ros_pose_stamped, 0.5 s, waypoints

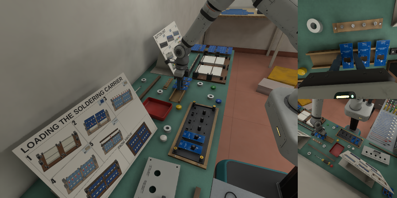R 577 -212 827, 1 0 -100, -11 -99 0, 41. Base. Camera 451 613 1370, 30 -73 -61, -94 -33 -6
pose: {position: {x: 0.5772, y: -0.2119, z: 0.8266}, orientation: {x: 0.998, y: -0.057, z: 0.003, w: 0.002}}
gripper: {position: 0.0405}
base: {forward: 0.0000, left: 0.0000, turn_left: 0.000}

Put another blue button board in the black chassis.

pose: {position: {x: 0.5764, y: -0.2106, z: 0.8386}, orientation: {x: 0.998, y: -0.056, z: 0.003, w: 0.002}}
gripper: {position: 0.0319}
